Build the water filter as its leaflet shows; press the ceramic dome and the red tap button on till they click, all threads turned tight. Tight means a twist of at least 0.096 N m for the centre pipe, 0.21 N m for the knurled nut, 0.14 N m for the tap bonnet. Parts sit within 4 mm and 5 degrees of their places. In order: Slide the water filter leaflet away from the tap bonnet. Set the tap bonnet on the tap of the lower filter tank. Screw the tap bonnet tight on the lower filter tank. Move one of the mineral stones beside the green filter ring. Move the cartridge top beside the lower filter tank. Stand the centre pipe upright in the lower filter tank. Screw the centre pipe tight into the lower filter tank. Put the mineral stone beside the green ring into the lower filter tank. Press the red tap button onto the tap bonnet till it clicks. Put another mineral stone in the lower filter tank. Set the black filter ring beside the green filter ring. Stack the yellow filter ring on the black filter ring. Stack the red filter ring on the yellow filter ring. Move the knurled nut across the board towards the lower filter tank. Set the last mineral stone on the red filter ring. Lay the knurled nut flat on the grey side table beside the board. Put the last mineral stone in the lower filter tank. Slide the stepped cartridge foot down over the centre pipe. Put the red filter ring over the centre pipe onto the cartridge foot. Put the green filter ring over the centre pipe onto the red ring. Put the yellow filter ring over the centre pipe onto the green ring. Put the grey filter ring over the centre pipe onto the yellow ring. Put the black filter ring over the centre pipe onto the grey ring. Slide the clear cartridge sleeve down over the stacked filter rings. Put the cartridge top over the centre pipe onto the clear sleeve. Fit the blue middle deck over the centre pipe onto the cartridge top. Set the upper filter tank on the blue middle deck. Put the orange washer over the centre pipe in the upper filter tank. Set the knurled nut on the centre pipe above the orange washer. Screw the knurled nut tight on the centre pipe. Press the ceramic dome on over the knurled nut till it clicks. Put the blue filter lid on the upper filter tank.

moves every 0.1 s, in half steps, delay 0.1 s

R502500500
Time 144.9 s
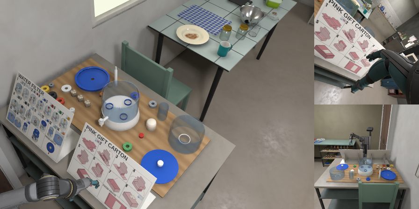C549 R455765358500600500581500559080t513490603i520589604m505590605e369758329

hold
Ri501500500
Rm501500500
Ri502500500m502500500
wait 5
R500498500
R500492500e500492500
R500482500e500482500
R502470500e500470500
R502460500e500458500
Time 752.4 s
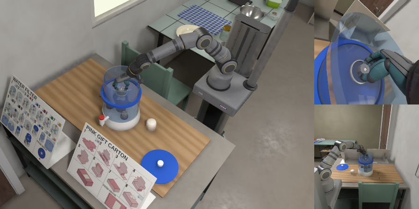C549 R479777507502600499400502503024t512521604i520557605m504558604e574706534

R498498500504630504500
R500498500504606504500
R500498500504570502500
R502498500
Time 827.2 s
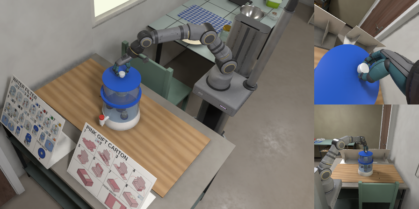C549 R479748508499600498404499471024t513521604i521558605m506557605e579700539

R500500500500502500500t500506499i499497499m500498499
Rt499500500i500501500m501501500
R500500500500504500500t499499500m501502500
R500496500500502500500t499498500i500501500m501502500
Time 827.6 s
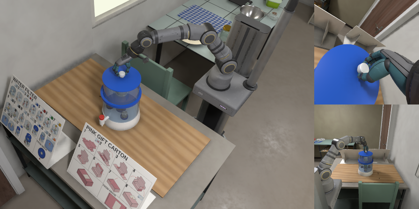C549 R479748508499600498404499471025t514520604i520559605m505557605e579700539

R500480502500500500500t499498500i500502500m500502500
R505460505500498500500t499494500i500505500m500506500
R519440524t500490500i500510500m500511500
R535430544500498500500t500486500i500514500m500515500
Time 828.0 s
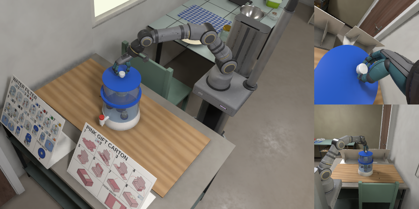C549 R479746508499600498404499472032t513517605i521562605m506561605e579700539

R545428561i499511500m500511500
R552436566i499506500
R545450559
R536464546
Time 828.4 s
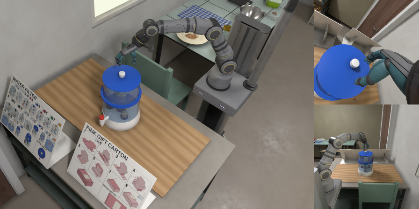C549 R484737514499600498404498471058t513505605i520575606m506575605e586695543

R521478528
hold
hold
hold
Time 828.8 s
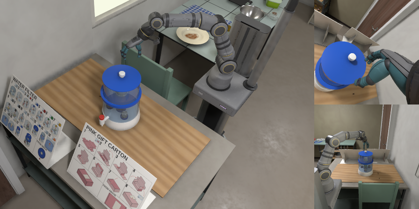C549 R490731521499600498404498471060t513503605i520576606m506576605e591692545

hold
hold
hold
hold
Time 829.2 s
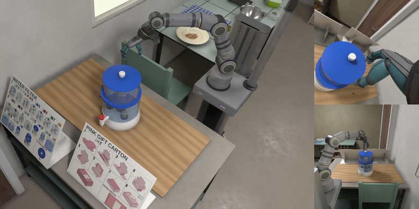C549 R490731522499600498404499471060t513503605i520576606m506576605e591691545

hold
hold
hold
hold
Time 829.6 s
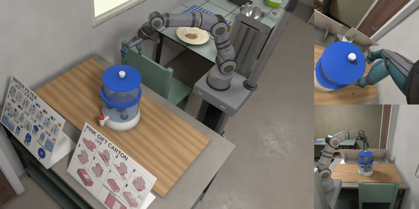C549 R490731522499600498404499471060t513503605i520576606m506576605e591691545

done
